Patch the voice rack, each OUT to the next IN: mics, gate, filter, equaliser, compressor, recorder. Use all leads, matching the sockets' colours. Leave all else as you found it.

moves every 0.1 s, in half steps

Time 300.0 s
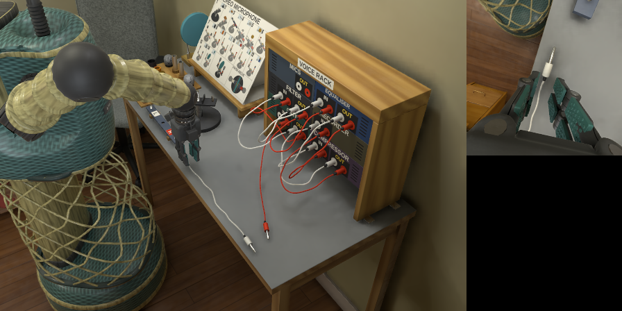C540 R452739541499600502584500555027e420609450

R497540503
R498532502e522516508
R500522500
R500514498
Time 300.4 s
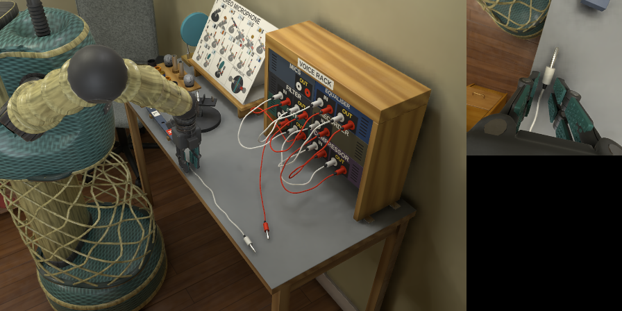C540 R452747541498600501584501554027e425611453

R498506500
hold
hold
R500504500500500500473
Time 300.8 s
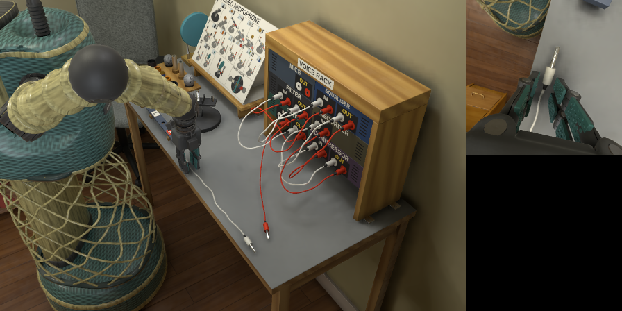C540 R452747541499600501584500554027e426611453

hold
hold
R498502500
hold
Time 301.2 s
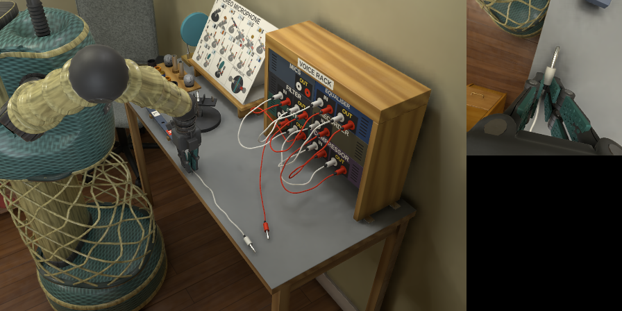C540 R452747541499600501584500554013e426611454

R498496500
R500486502
R511466504500508500500
R524444507500522500500
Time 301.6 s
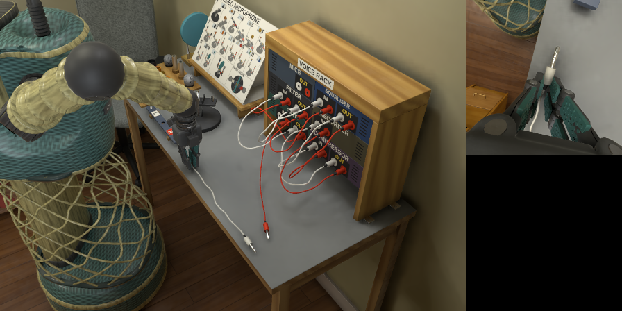C540 R453744541499600501586500552013e424610453

R530444508500542500500e476472503
R531460510500562498500e485470515
R533476509502570489500
R529482512502570479500
